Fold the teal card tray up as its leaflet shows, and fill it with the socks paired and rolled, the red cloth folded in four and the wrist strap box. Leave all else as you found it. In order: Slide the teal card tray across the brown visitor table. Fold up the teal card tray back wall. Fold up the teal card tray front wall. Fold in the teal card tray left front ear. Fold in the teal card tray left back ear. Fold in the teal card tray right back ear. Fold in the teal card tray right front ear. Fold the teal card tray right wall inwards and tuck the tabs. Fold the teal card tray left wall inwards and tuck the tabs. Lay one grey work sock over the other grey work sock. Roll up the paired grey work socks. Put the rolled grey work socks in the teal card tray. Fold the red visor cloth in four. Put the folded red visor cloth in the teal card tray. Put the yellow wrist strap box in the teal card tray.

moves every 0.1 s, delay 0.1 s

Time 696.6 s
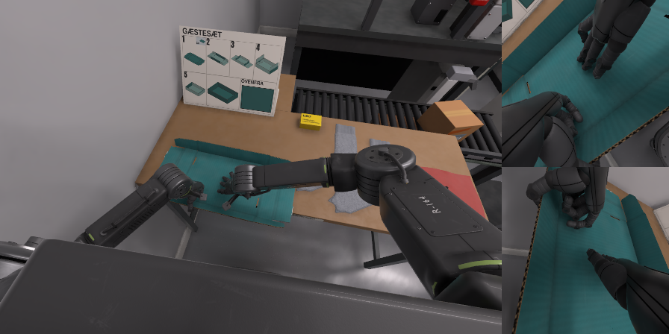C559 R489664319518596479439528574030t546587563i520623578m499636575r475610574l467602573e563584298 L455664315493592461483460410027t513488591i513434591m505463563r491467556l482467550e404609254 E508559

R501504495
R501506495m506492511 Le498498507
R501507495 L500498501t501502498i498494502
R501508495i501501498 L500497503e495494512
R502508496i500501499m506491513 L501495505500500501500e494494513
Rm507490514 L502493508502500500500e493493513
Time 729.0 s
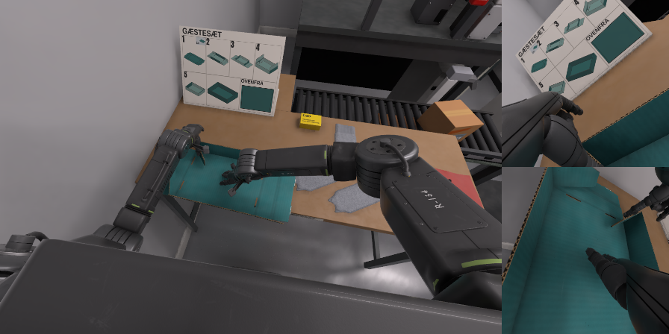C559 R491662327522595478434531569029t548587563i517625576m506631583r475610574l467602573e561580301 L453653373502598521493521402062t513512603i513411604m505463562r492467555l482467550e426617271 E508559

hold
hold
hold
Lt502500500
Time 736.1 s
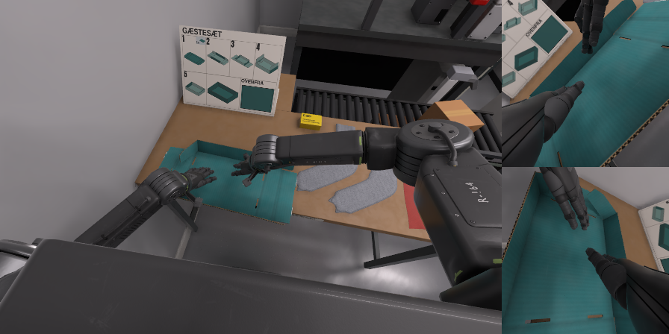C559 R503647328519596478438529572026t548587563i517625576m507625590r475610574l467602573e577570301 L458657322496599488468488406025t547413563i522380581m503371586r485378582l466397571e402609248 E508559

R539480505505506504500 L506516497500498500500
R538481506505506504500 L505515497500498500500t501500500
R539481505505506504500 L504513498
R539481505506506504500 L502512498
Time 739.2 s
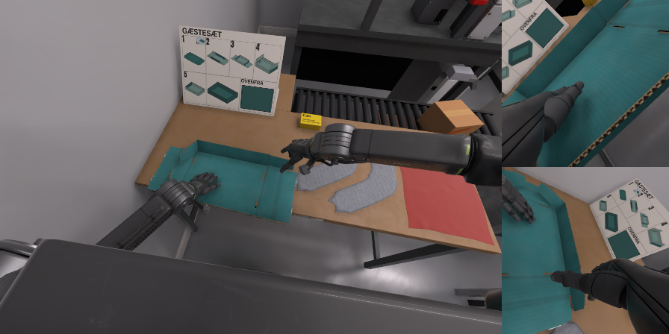C559 R533632334505599491449510585031t554528599i513599599m504546587r487556582l476558588e606561285 L460667321497600491471490405026t547413562i522380581m504369583r485377580l466397571e407612246 E508559

Rt470473500m501496486l505488472 Lr500501502
Rt488490497m500499495r500498493l503500491 Lm501510510r500500501
Rr500499497l501500496
R499500499500501501500 Lm501511511
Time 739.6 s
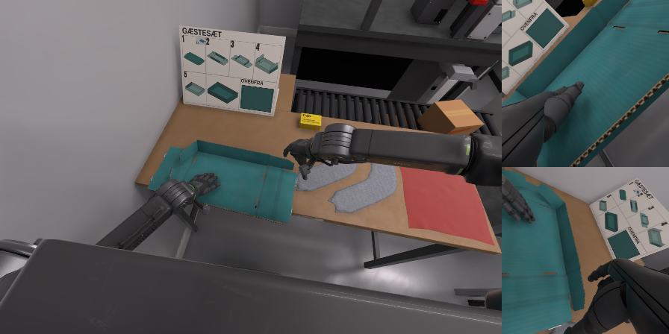C559 R533632334505599491449510585060t514490603i513589603m505537563r491534557l481532553e606561285 L460667321497600491471490405025t547413562i522380581m504370584r485378582l466397571e407612246 E508559

R494500498498503505500l501500498
R486499495494508511500l501501499
R474497492488515520500e497507501
R462492490480523530500e496510501 Lm500511512
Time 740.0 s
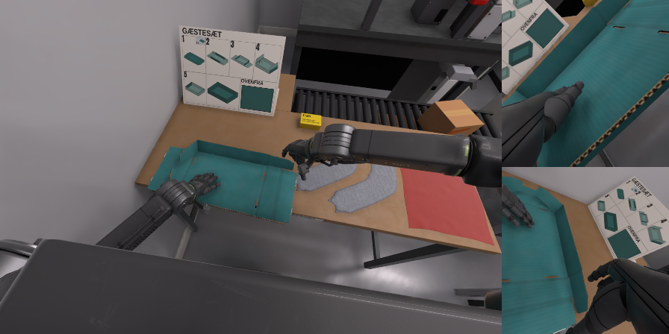C559 R531632333499599488452510587061t513489603i513589603m505537563r491533556l482533550e606562285 L460667321497600491471490405025t547413562i522380581m504370584r485378582l466397571e407612246 E508559

R450486490472531540500e495513501 Lm500512512
R442476492464539550500e494518500
R437464498455547558500e493522499
R438452508445554565500e492525498 Lm501511511
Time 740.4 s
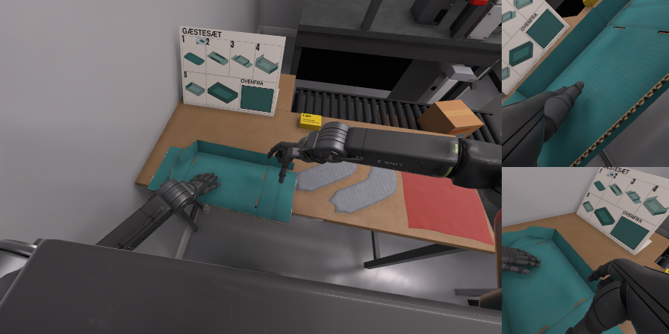C559 R515628330454583469475521594061t513489603i513589603m505537563r491533556l482533550e605565285 L460667322497600491471491405025t547413562i522380581m503371585r485378582l466397571e407612246 E508559

R445441521434559571500e490528497 Lm501512511
R459435537424562577500e489530496
R478435553415562582500
R500443565408561586500
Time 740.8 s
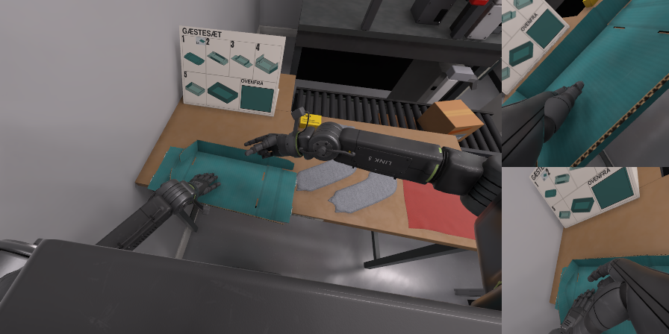C559 R496608336401507485494571570061t513489603i513589603m505537563r491533556l482533550e602573285 L460667322497600491471491405025t547413562i522380581m504371585r485378582l466397571e407612246 E508559

R521457573402559590500
R538478574399555593500
R549501568400552595500e488525494
R554523558404550596500e488523494 Lm501512512
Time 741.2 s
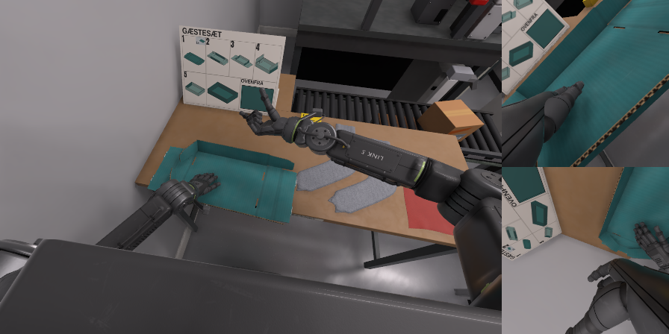C559 R502593360444453568437578502061t513489603i513589603m505537563r491533556l482533550e598581283 L460667322497600491471491405025t547413562i522380581m504371585r485378582l466397571e407612246 E508559

R554540544409548596500e488520495
R548552529416548593500e488520494
R540558515424547588500e489519493
R531559503432545580500e489517494
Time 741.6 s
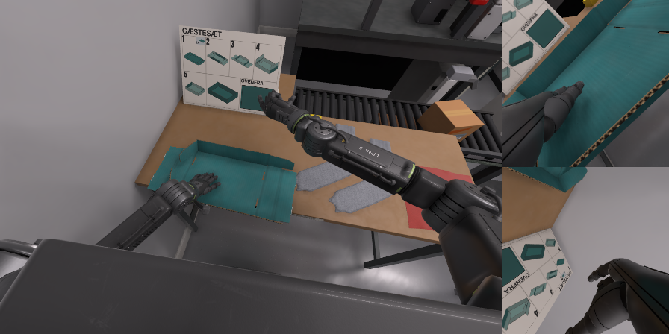C559 R520606376509520597401489512061t513489603i513589603m505537563r491533556l482533550e595588282 L460667322497600491471491405025t547413562i522380581m504371585r485378582l466397571e407612246 E508559

R522556494440543571500e490515494
R515549488449539560500e491513495 Lm500512511
R509541486457534549500e493511496
R505531487467527537500e494508497
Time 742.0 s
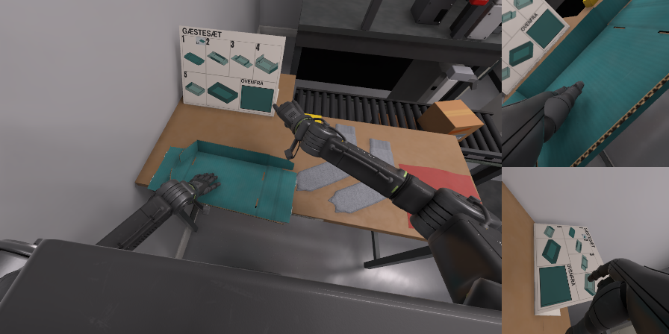C559 R527625373505580559444453569061t513489603i513589603m505537563r491533556l482533550e592593280 L460667322497600491471491405025t547413562i522380581m504371585r485378582l466397571e407612246 E508559

R502522489476520526500e496506498 Lm500513512
R500512493486512516500e497503499
R500506495 Lm501513512
hold
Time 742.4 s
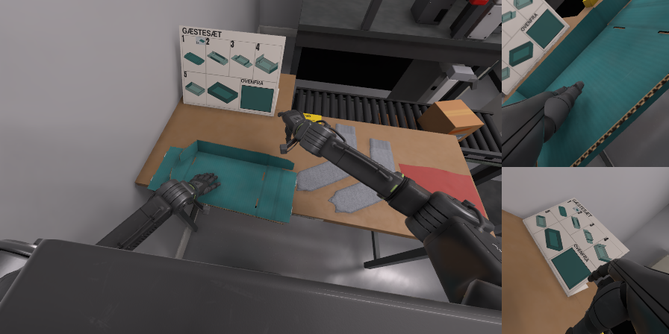C559 R528632370491592537473462588061t513489603i513589603m505537563r491533556l482533550e590595279 L460667322497600491471491405025t547413562i522380581m503371585r485378582l466397571e407612246 E508559

R500500499499501501500
hold
hold
hold
hold
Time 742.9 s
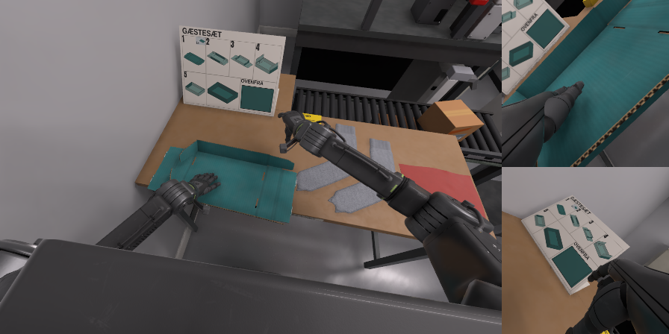C559 R528632370490593536475463589061t513489603i513589603m505537563r491533556l482533550e590595279 L460667322497600491471491405025t547413562i522380581m504371585r485378582l466397571e407612246 E508559

hold
R500511499
R500522499
R500533500
R500536500
R500538500
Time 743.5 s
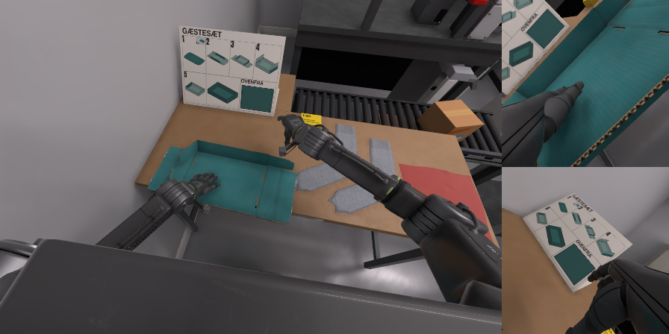C559 R528637370490593536475463589061t513489603i513589603m505537563r491533556l482533550e589597278 L460667322497600491471491405025t547413562i522380581m504371585r485378582l466397571e407612246 E508559

R500538500
R501538500
R500536499
R498525494
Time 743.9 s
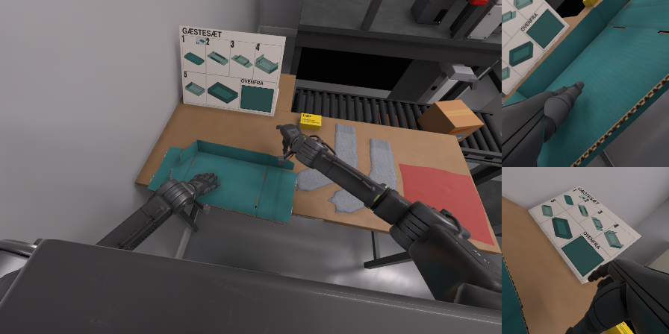C559 R528649370490593536475463589061t513489603i513589603m505537563r491533556l482533550e584601276 L460667322497600491471491405025t547413562i522380581m504371585r485378582l466397571e407612246 E508559

R495512488
R495502481 Lm500513513
R495495476e510504487
R494493473
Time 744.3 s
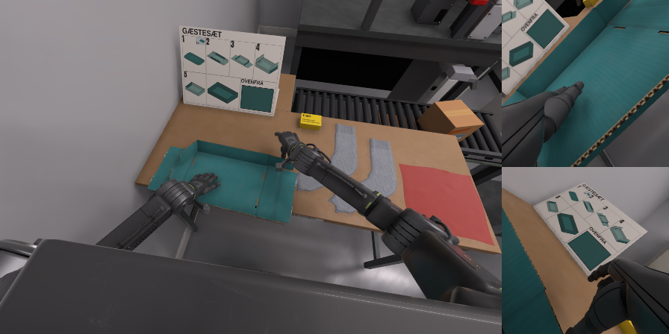C559 R527655368489593536475463589061t513489603i513589603m505537563r491533556l482533550e582605273 L460667321497600491471491405025t547413562i522380581m504371585r485378582l466397571e407612246 E508559

R491492473 Lm500514513
R487493474t500499500 Lm500515513
R483493476
R479493479 Lm501514512
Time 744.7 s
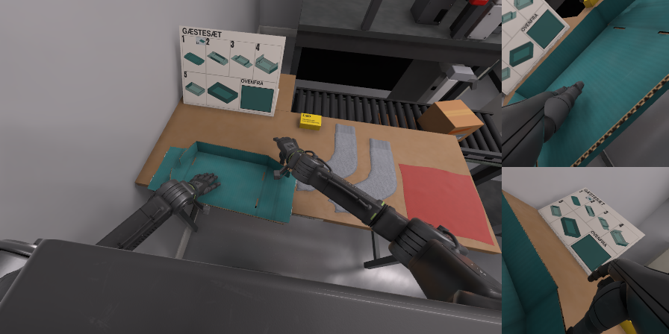C559 R525653360490593536475462589060t513491603i513589603m505537563r491533556l482533550e585606269 L460667322497600491471491405025t547413562i522380581m503371586r485378582l466397571e407612246 E508559

R476493483 Lm501513511
R473494487t501498499
R471496491 Lm501512511
R471497496
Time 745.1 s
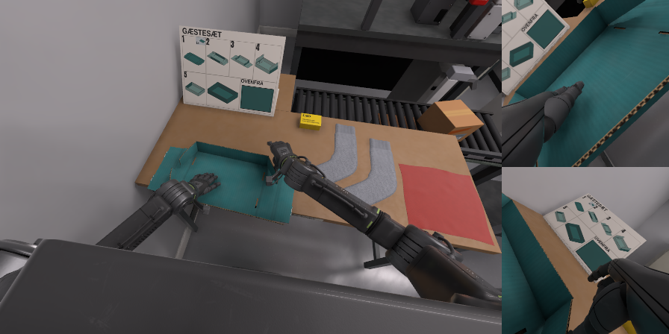C559 R518651354490593536475462589060t512490603i513589603m505537563r491533556l482533550e583609267 L460667322497600491471491405024t547413562i522380581m504372586r485378582l466397571e407612246 E508559

R471498500
R472499504t502499500
R474500508e478501513
R477501511t502500500
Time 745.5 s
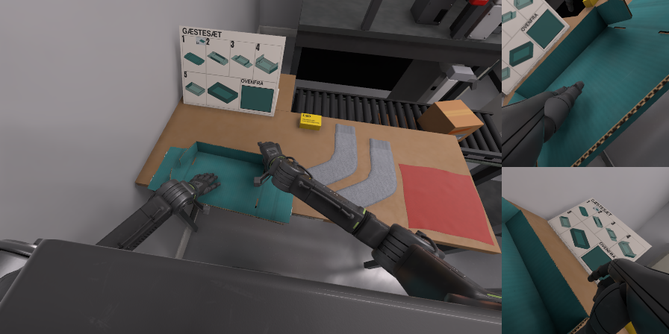C559 R509650354490593536475463589062t512489603i513589603m505537563r491533556l482533550e577611268 L460667322497600491471491405025t547413562i522380581m504371586r485378582l466397571e407612246 E508559

R479501513
R483502514
R487502514
R491501511t502501501
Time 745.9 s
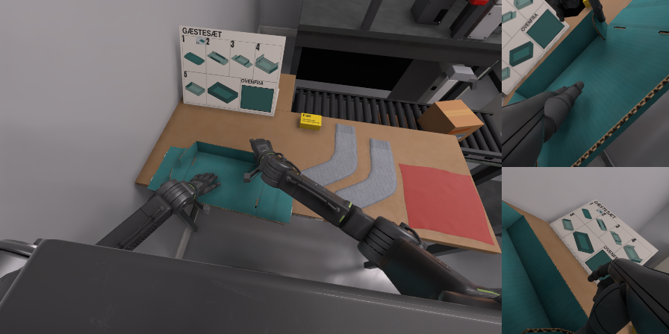C559 R504651357490593536475463589062t513488602i513589603m505537563r491533556l482533550e570610272 L460667322497600491471491405025t547413562i522380581m504371586r485378582l466397571e407612246 E508559

hold
R498500502t501502501
hold
Rt500502500 Lm500512512
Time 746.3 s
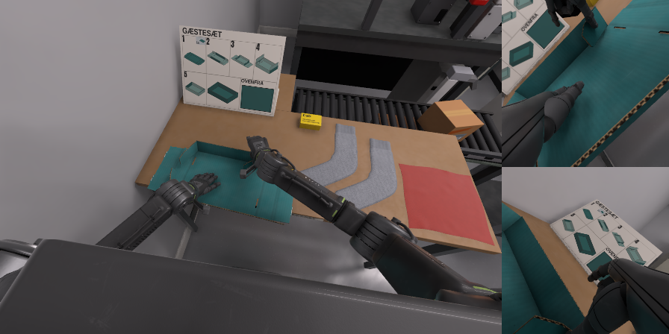C559 R501651360490593536475463589062t514488603i513589603m505537563r491533556l482533550e567610274 L460667322497600491471491405025t547413562i522380581m504371586r485378582l466397571e407612246 E508559

Rt500502500
Rt499502500
Rt501501500 Lm500512511
Rt500501500 Lm500511511
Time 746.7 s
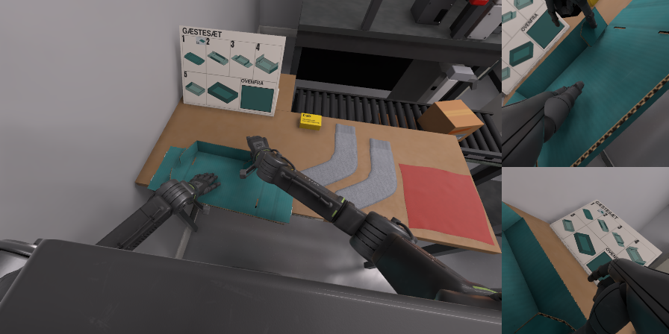C559 R501651361490593536475463589060t514490603i513589603m505537563r491533556l482533550e567610274 L460667322497600491471491405025t547413562i522380581m504371586r485378582l466397571e407612246 E508559

hold
Rt501501500 Lm500512511
hold
R504499495t503501500 Lm500513511
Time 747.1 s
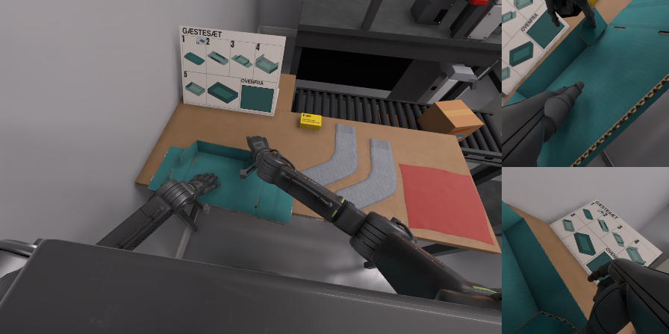C559 R501651361490593536475463589060t513491603i513589603m505537563r491533556l482533550e567610274 L460667322497600491471491405025t547413562i522380581m504371585r485378582l466397571e407612246 E508559

R509497488t502502500 Lm500512511
R517496482t502502500
R524496480t501502500 Lm500512511
R530498483t499500501
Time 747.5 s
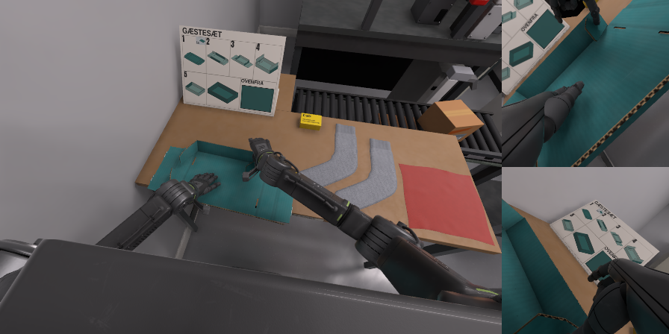C559 R503650357490593536475462589058t516493603i513589603m505537563r491533556l482533550e570610272 L460667322497600491470491405025t547413562i522380581m504371585r485378582l466397571e407612246 E508559

R534499487t497497501
R536501494e530493490
R536502500t498498500e528491494
R531498496
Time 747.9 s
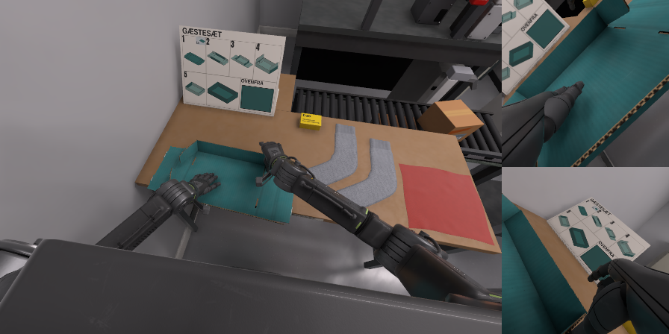C559 R513650354490593536475462589061t513490603i513589603m505537563r491533556l482533550e579610267 L460667322497600491470491405025t547413562i522380581m504371585r485378582l466397571e407612246 E508559

R523491486
R515484474
R509480466500499500500
R503483459500498500500
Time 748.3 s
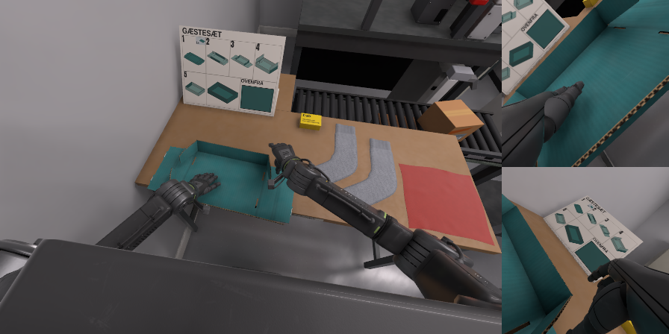C559 R520648350490593536475462589061t513489603i513589603m505537563r491533556l482533550e587608264 L460667322497600491471491405025t547413562i522380581m503371586r485378582l466397571e407612246 E508559

R497487454500496500500 Lm500512512
R490492449500494500500e516500476
R485495446500492500500
R483497445500492500500
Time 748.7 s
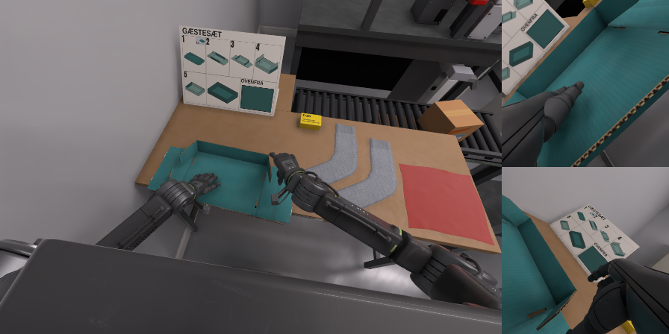C559 R520644336488593536471462588061t513490603i513589603m505537563r491533556l482533550e593608257 L460667322497600491471491405025t547413562i522380581m503371586r485378582l466397571e407612246 E508559

R482499444499491500500 Lm501511511
R482499444499491500500
R482499445500491500500
R483503449500492500500e504503476 Lm501511510
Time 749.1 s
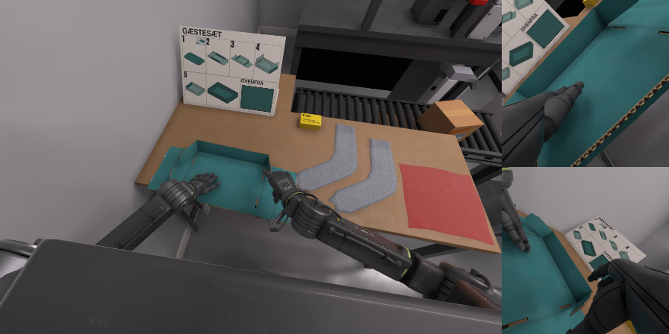C559 R514643320485593534463462585061t513490603i513589603m505537563r491533556l482533550e596609249 L460667322497600491471491405025t547413562i522380581m504371586r485378582l466397571e407612246 E508559

R485509455500493500500e502503477
R488517466e499503481
R492523478e497504484 Lm501512511
R496527487
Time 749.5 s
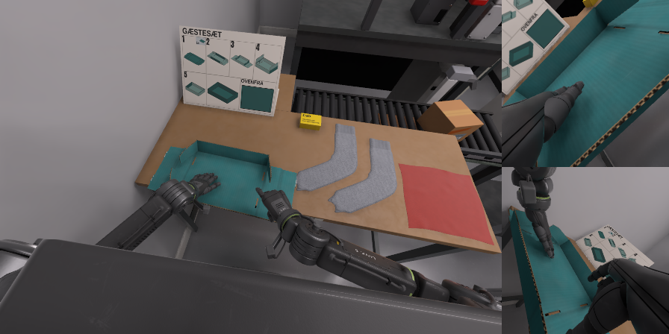C559 R510646307483593534458462582061t513490603i513589603m505537563r491533556l482533550e596610242 L460667322497600491471491405025t547413562i522380581m504371585r485378582l466397571e407612246 E508559

R498529493500499500500
R499524496
hold
hold
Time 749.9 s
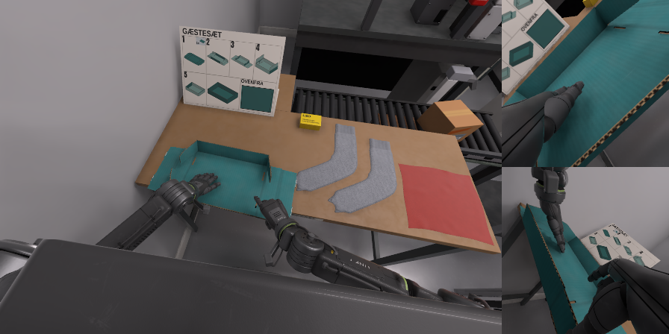C559 R509654304483593533457462582061t513490603i513589603m505537563r491533556l482533550e594612238 L460667322497600491471491405025t547413562i522380581m504371585r485378582l466397571e407612246 E508559

hold
hold
Lm500512511
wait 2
R502498506
R503496512
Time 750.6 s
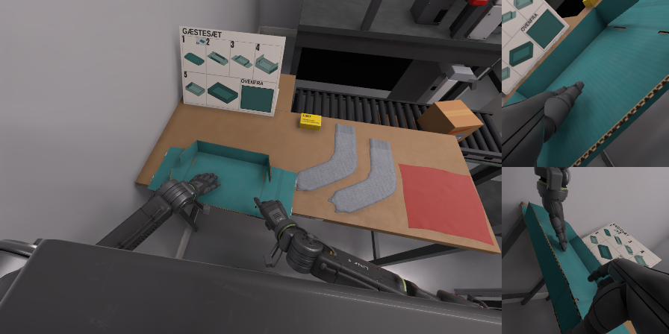C559 R509655304483593533457462582061t513490603i513589603m505537563r491533556l482533550e594612238 L460667322497600491471491405025t547413562i522380581m504371585r485378582l466397571e407612246 E508559

R505495519
R505494522
R504493525
R502493526
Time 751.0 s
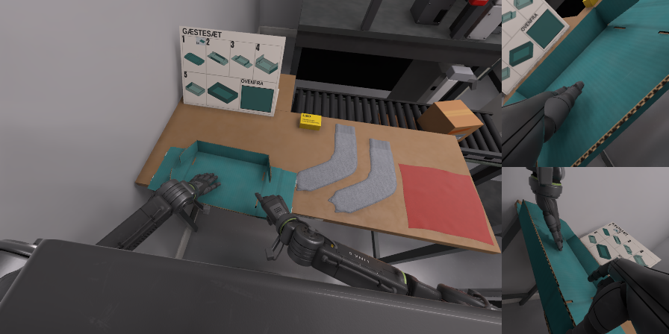C559 R510654309483593533457462582061t513489603i513589603m505537563r491533556l482533550e595611241 L460667322497600491471491405025t547413562i522380581m503371585r485378582l466397571e407612246 E508559

R498492527t499500500
R494493526 Lm501512512
R490493525
R486494524
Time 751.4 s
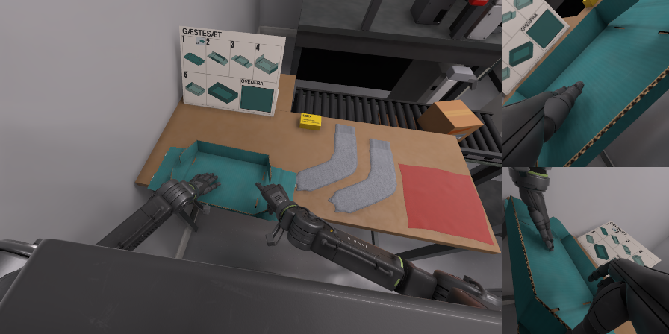C559 R510652317483593533457463582062t513489603i513589603m505537563r491533556l482533550e594611247 L460667322497600491471491405025t547413562i522380581m503371585r485378582l466397571e407612246 E508559

R482495521t499502500e485503524
R479496518e482504522 Lm501511511
R477497515
R475497511 Lm501511510
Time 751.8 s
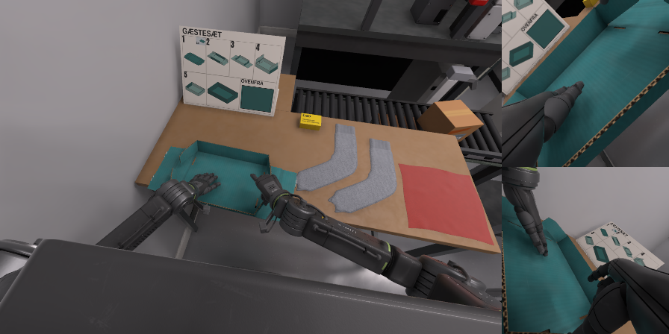C559 R506651323483593533457463582061t512489603i513589603m505537563r491533556l482533550e589611254 L460667322497600491471491405025t547413562i522380581m504371586r485378582l466397571e407612246 E508559

R475499507t500502501 Lm501510510
R475500503
R476501500 Lm501512511
R477501497 Lm500511511
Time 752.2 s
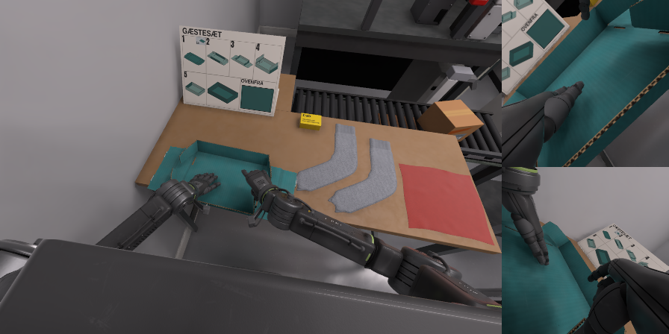C559 R498650326483593533457463582061t512489603i513589603m505537563r491533556l482533550e583613258 L460667322497600491471491405025t547413562i522380581m504371585r485378582l466397571e407612246 E508559

R479502495
R482502494 Lm500512511
R487502494t502501500 Lm500511510
hold
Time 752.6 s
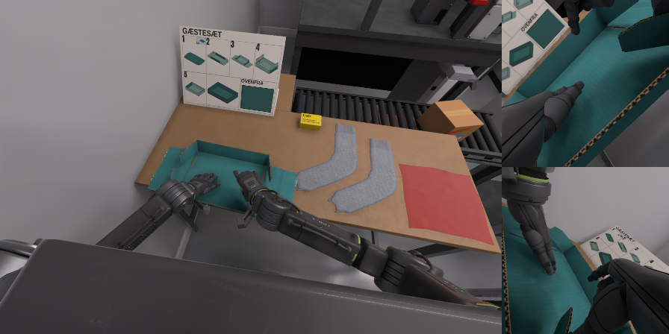C559 R492651326483593533457462582060t511490603i513589603m505537563r491533556l482533550e577616258 L460667322497600491471491405025t547413562i522380581m504371585r485378582l466397571e407612246 E508559

Lm501512511
Rt502500500
hold
Rt502501500 Lm500512511
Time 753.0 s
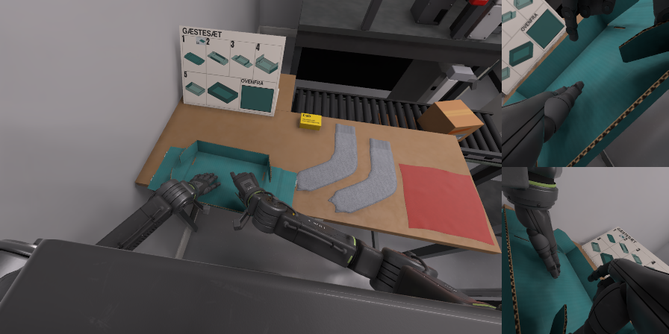C559 R490651325483593533457463582060t513490603i513589603m505537563r491533556l482533550e575616257 L460667322497600491471491405025t547413562i522380581m504371585r485378582l466397571e407612246 E508559

hold
Rt501502500
hold
Rt501502500
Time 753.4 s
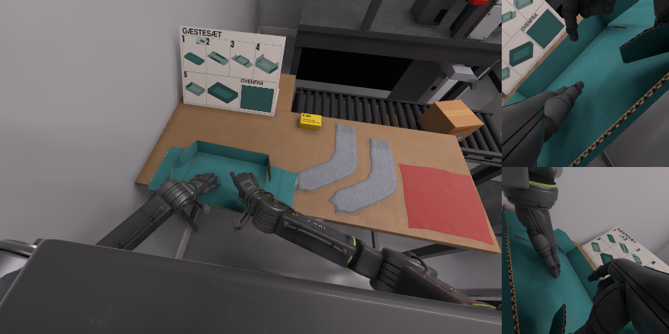C559 R490651325483593533457462582059t514491603i513589603m505537563r491533556l482533550e575616257 L460667322497600491471491405025t547413562i522380581m504371585r485378582l466397571e407612246 E508559

Rt501502500
R504499501t500501500 Lm500512512
R511498504
R520497506
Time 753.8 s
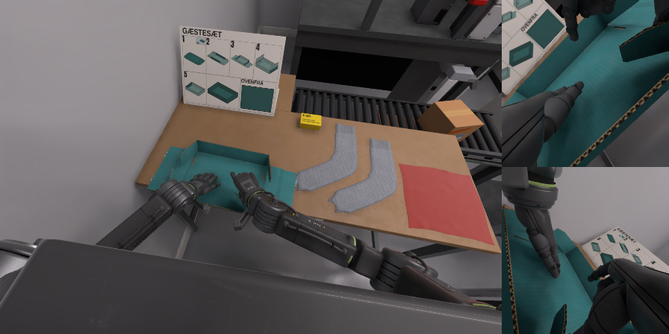C559 R490651325483593533457462582057t514493603i513589603m505537563r491533556l482533550e576616257 L460667322497600491471491405025t547413562i522380581m504371585r485378582l466397571e407612246 E508559

R528496505e525490501
R533497501t500498501e530488497 Lm500512511
R535498495t500496500
R534500489
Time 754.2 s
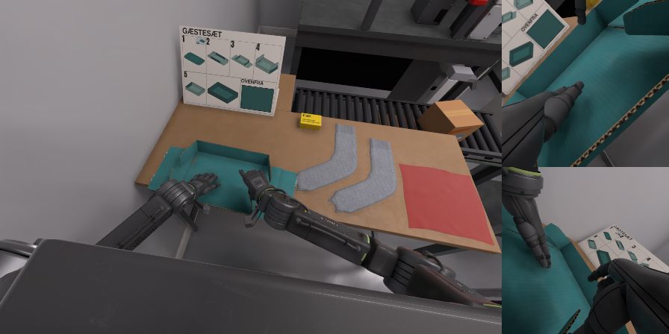C559 R498650326483593533457462582058t513492604i513589603m505537563r491533556l482533550e582614258 L460667322497600491470491405025t547413562i522380581m504371586r485378582l466397571e407612246 E508559

R532502482t500498500
R529502478500498500500
R528500477501493500500
R527497478501488501500
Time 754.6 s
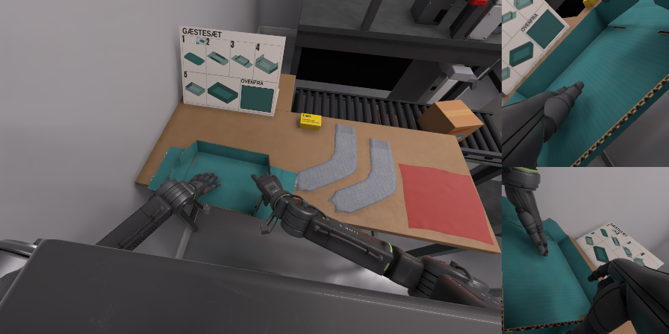C559 R507650322482593533457462582061t513489603i513589603m505537563r491533556l482533550e591611252 L460667322497600491470491405025t547413562i522380581m503371586r485378582l466397571e407612246 E508559

R526495478501484501500
R526494479501483501500
R526494479501482501500
R523494482501485502500 Lm501511511
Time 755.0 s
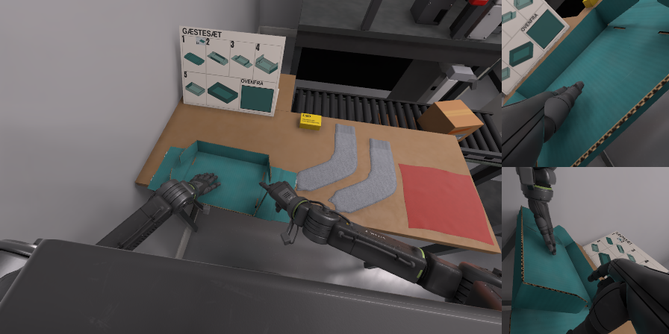C559 R515649315477592531445461573061t513490603i513589603m505537563r491533556l482533550e602604249 L460667322497600491471491405025t547413562i522380581m503371586r485378582l466397571e407612246 E508559

R516496488501490501500
hold
R503499497
R501500499500499500500 Lm501511510
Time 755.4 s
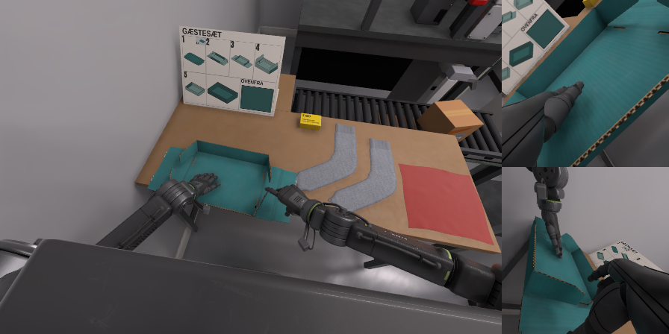C559 R520648311472591530438459567061t513489603i513589603m505537563r491533556l482533550e609597247 L460667322497600491471491405025t547413562i522380581m503371586r485378582l466397571e407612246 E508559

R500500499
hold
hold
hold
Lm501511511
hold
hold
Lm501512511
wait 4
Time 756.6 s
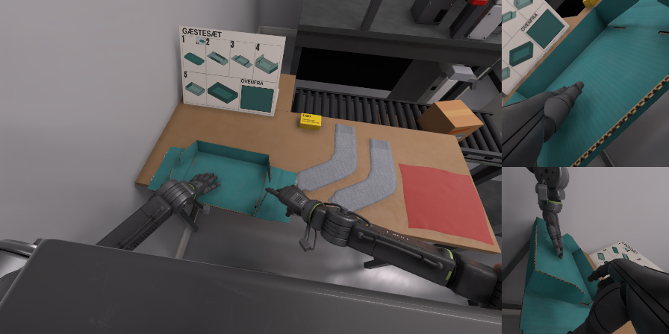C559 R520648311472591530437459566061t513489603i513589603m505537563r491533556l482533550e610596247 L460667322497600491471491405025t547413562i522380581m504371585r485378582l466397571e407612246 E508559

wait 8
Lm501511511
hold
hold
hold
hold
hold
hold
Lm501512511
hold
hold
hold
hold
hold
R502500498500499500500t500508501i500491500
R504500497500497501500t500512497i500483490
R508501494501495501500t500515491i500483487
R512502492501494501500t500513488i500489489
R514502491501493501500t500510489i500497495 L499505497
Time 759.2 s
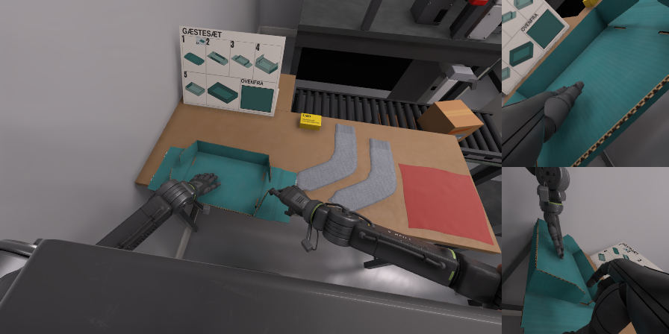C559 R521648310471591529436459565044t513499603i513575600m505537563r491533556l482533550e611595247 L460667322497600491471491405025t547413562i522380581m504371586r485378582l466397571e407612246 E508559

R515503490501492501500t500502500i500497499
R515504491501492502500t500510499i501488497m500500498r500501498l500500499
R514506491501492502500t499500499i500498500m500499500r500501500l500499500
R513509492501493501500t500509496i501494499m500500499r500500499l500500499 L499505498
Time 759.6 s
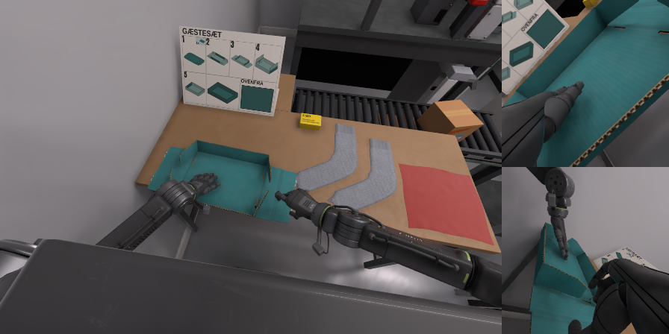C559 R525649308468591528432458560030t513509594i513568591m505537562r491533556l482533550e614591246 L460667322497600491471491405025t547413562i522380581m504371585r485378582l466397571e407612246 E508559

R511512492501493501500t500497497i499506501m500500501r500500501l500500501
R509514493501494501500 L500506498
R508515494501494501500 Lm501512512
R507516495500495501500
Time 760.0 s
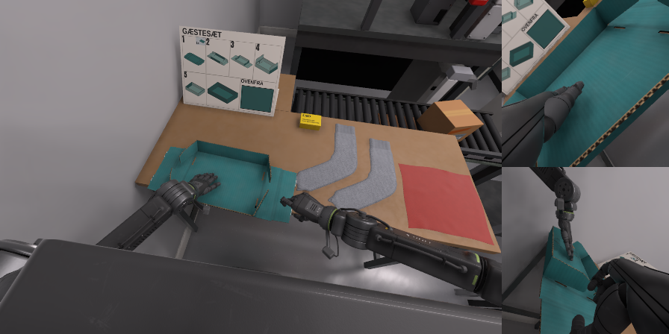C559 R529652305464590526428456553025t513513591i513565591m505537562r491534555l482533550e616589244 L460667322497600492471491405025t547413562i522380581m504371585r485378582l466397571e407612246 E508559

R506516495500495500500 L499506497
R505514496500496500500
R504511497500496500500 Lm502512512
hold
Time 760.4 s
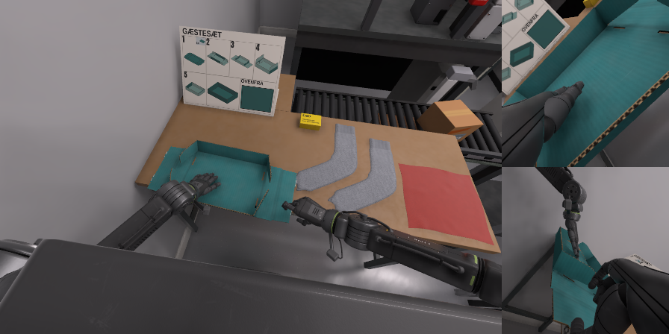C559 R531657304462589525426455549028t513511590i513567591m505537562r491534556l482533550e615590244 L460667322497600492471492405025t547413562i522380581m503370585r485378582l466397571e407612246 E508559

Lm502512512
Lm501511511
hold
hold
R499506501
